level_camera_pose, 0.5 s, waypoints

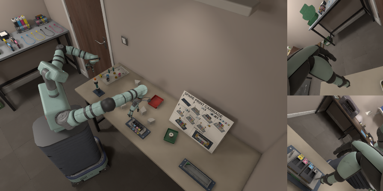R -85 1134 833, 0 100 0, -69 0 -72, 63, tips 13 2 105, 18 77 106, 3 77 105. L -557 1196 1425, 0 100 0, 94 0 -34, 39, tips 13 -3 106, 13 -72 105, 5 -37 63. Base. Camera 1314, -1 74 67, 100 1 0
R479783458500600500431500428063t500500500i500500500m500500500 L361799606500600500594500466039t500500500i500500500m500500500 B500500500

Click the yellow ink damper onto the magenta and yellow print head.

R478784458500600500431500428064t500499500 L381811610500600500568500427019t500486498i501520498m500500499
